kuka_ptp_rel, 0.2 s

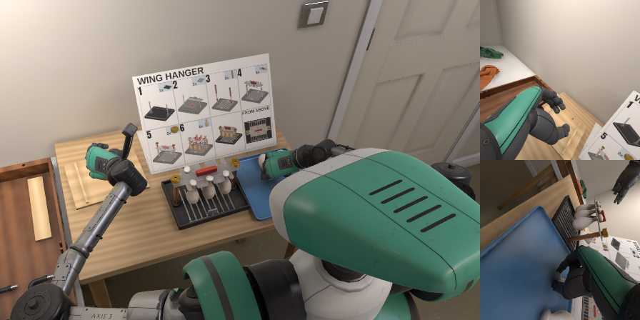R joints 54 51 -75 88 89 -32 -71, 534 -162 20, 46 -3 -89, 8 100 0, 6, tips 15 33 125, 15 63 125, 6 44 66, -10 41 60, -21 41 54. L joints 50 63 -57 111 18 -63 134, 596 282 215, 66 -38 -64, -50 -87 1, 29, tips 15 -24 124, 24 -69 125, 6 -69 125, -10 -40 66, -22 -40 60. Torso joints 358. Base. Camera -262 342 1166, 59 -29 -76, -36 -93 8

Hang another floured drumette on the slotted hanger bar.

R: PTP_REL {A1 1.66, A2 1.65, A3 0.68, A4 2.92, A5 -0.96, A6 -2.02, A7 2.82}
R: GRIP(0.0)
L: PTP_REL {A1 -0.02, A2 0.04, A3 0.01, A4 0.06, A5 -0.01, A6 -0.01, A7 0.03}
L: GRIP(29.3)
